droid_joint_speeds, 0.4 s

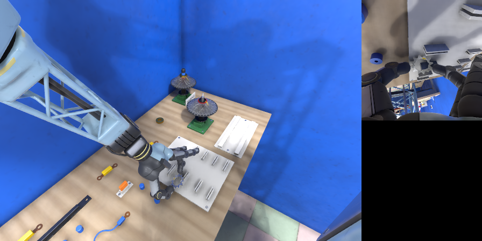R joints -52 87 -29 99 -141 -34 -114, 487 122 21, -26 -44 -86, 49 -83 27, 48, tips 0 -37 159, 30 121 160, 0 34 161, -30 121 160. Torso joints 859. Camera 184 282 597, 64 -39 -66, -53 -85 -1

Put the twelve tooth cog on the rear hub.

[0.01, 0.02, 0.01, -0.01, 0.00, 0.01, 0.00, 0.68, 0.000, 0.000, 0.000, 0.000, 0.002, -0.003, 0.000, 0.000, 0.000, 0.000, 0.002, -0.003, 0.000]
